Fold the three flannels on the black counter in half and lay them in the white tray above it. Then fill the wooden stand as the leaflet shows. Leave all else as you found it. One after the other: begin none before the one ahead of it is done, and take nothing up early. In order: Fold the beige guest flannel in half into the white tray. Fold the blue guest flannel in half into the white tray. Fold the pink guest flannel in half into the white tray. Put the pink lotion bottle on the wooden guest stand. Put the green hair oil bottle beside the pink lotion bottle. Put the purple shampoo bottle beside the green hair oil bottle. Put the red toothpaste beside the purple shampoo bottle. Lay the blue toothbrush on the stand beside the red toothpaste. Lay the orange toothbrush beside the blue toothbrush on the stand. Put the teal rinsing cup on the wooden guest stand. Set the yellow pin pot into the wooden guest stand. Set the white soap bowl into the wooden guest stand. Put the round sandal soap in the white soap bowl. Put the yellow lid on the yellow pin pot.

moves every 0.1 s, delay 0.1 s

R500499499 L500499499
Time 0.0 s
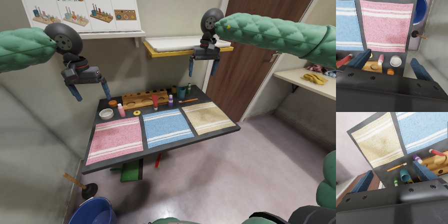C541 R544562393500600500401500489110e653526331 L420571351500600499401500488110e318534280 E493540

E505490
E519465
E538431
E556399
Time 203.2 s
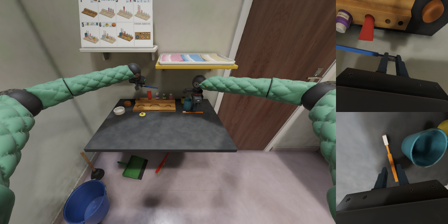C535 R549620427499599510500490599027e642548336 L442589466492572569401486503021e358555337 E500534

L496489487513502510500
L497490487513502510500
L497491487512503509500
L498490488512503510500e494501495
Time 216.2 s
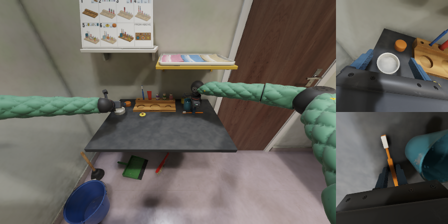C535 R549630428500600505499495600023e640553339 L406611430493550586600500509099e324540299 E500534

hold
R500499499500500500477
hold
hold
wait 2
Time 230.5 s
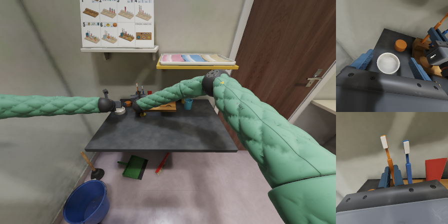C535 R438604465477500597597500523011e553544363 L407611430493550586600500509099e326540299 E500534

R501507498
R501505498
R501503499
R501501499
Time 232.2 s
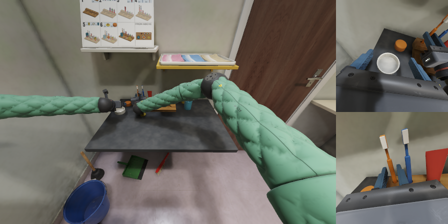C535 R438608465476500597597500524026e553548363 L407611430493550586600500509099e326540299 E500534

R504497487
R507496482500500500510e502498500
R513494477498500499500
R519491475495499499517
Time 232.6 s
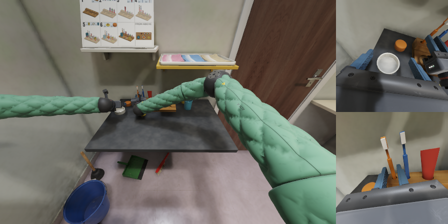C535 R440607459476500597597500524026e555546363 L407611430493550586600500509099e326540299 E500534

R526488473492499498500
R531486471490499497507
R535486471489499497500e534474494
R538488474489499498507e535474492
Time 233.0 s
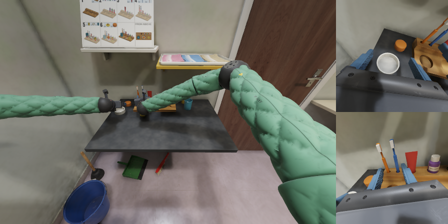C535 R450603448475513596597500525050e568536362 L407611430493550586600500509099e326540299 E500534

R543492479489499498500e537479491
R549497485489500497507e540481489
R554500489489502497500e540484488
R556501491489502497507e539486487
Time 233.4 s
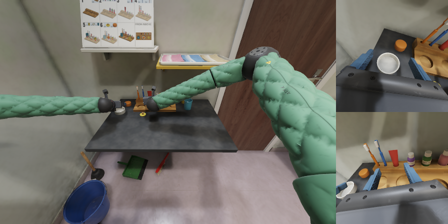C535 R469601440475528593597500525064e586524358 L407611430493550586600500509099e325540299 E500534

R556502491489502497500e538485485
R557501492489503497505e538483483
R556501491489503498500e534486483
R555501492489502498500e538494483
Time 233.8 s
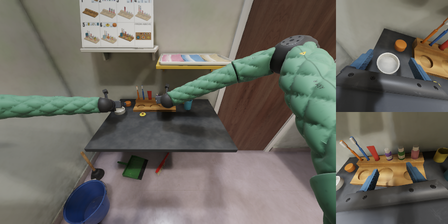C535 R491602437480543588598500522076e604516350 L406611430493550586600500509099e325540299 E500534

R553503494490502498500e539502484
R550504497492502498504e540516486
R547506499493503498500e536517487
R545507501494503499503e527510488
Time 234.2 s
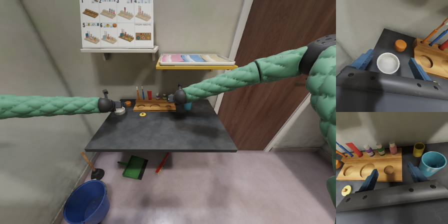C535 R513603435484554582598500519080e622515342 L406611430493550586600500509099e325540300 E500534

R543504503495503499500e524507488
R543504502495502499500e528517488
R542506502495502499500e526517488
R540506502496502500500
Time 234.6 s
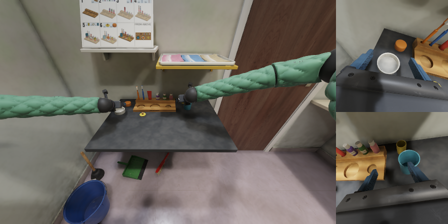C535 R531607436488561578599500515083e635519335 L406611430493550586600500509099e325540299 E500534

R529504501497502500500
R519501501e508509497
R509499500499501499500e504510501
Re498506504
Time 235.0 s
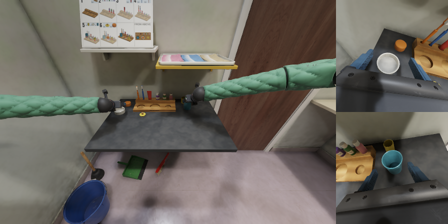C535 R541608437489564576599501513083e643522330 L406611430493550586600500509099e324540299 E500534

hold
hold
hold
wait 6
R501501501
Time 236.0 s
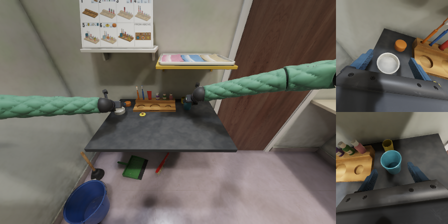C535 R541608437490564576599500513083e644523330 L406611430493550586600500509099e325540299 E500534

R501504504
R500507508
R499509512
R499510514
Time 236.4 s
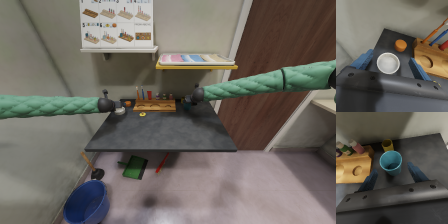C535 R541611440490564576599500513083e643524331 L406611430493550586600500509099e324540299 E500534

R499510513500500500497
R499510512
R500509511
R500507509
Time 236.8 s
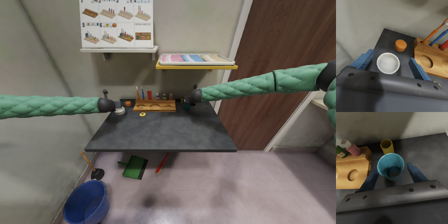C535 R540616446490565576599500513080e639527335 L406611430493550586600500509099e325540299 E500534

R500505506
R500503504
hold
R501499500500500501497
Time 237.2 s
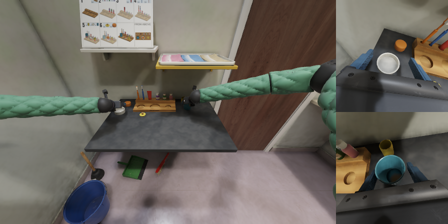C535 R540618448490564576599500513080e637529336 L406611430493550586600500509099e325540299 E500534

R501499499500500501497
R501499499
hold
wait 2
R501498499500500500491
